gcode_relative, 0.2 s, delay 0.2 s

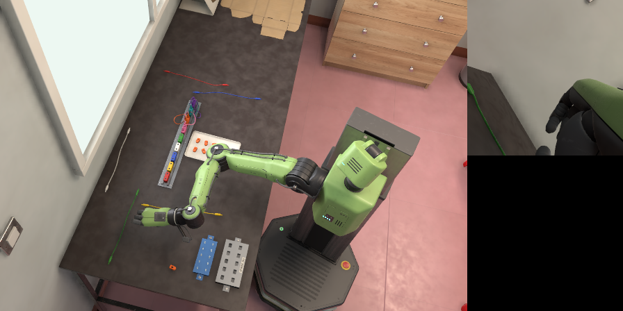R 462 -607 91, 4 -63 -78, 61 -60 52, 10, tips 18 29 106, 17 65 108, 6 44 74, -10 40 66. Base. Camera 942 -58 1669, -49 -22 -84, -51 86 7

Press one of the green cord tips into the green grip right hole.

G91 G1 X24.8 Y-7.9 Z-11.2 A7.1 B-2.5 C-3.4 S10.1
